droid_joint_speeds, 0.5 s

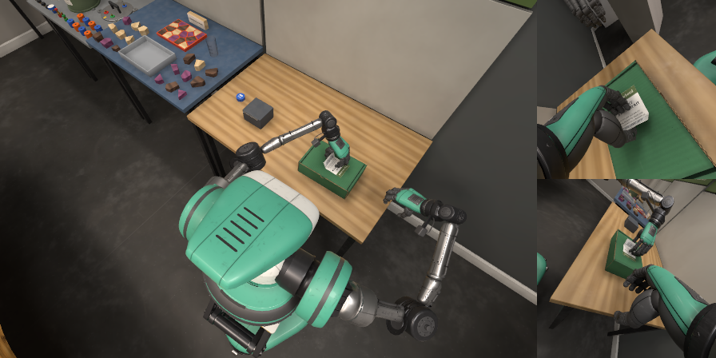R joints 36 60 -5 100 101 -87 -50, 484 -305 152, 7 13 -99, 34 93 15, 52, tips 15 14 125, 21 80 125, 4 80 125, -13 81 121, -27 83 109. L joints 83 9 -59 55 82 -87 -55, 592 -9 96, 1 17 -99, 9 98 17, 37, tips 16 -23 123, 21 -73 124, 4 -76 124, -13 -79 122, -28 -81 110. Torso joints 205. Base. Camera -89 -154 1124, 39 29 -88, 54 -84 -4

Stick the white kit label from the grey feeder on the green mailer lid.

[0.00, 0.00, 0.00, 0.00, 0.00, 0.00, 0.00, 0.46, 0.000, 0.000, 0.000, 0.000, 0.000, 0.000, 0.000, 0.000, 0.000, 0.000, 0.000, 0.000, 0.000, 0.000, 0.000, -0.01, 0.00, 0.00, 0.00, 0.00, 0.01, 0.00, 0.54, 0.000, 0.014, 0.003, 0.000, -0.009, 0.002, 0.000, -0.003, 0.001, 0.000, 0.000, 0.000, 0.000, 0.000, 0.000, 0.000, 0.000, 0.000, 0.000]
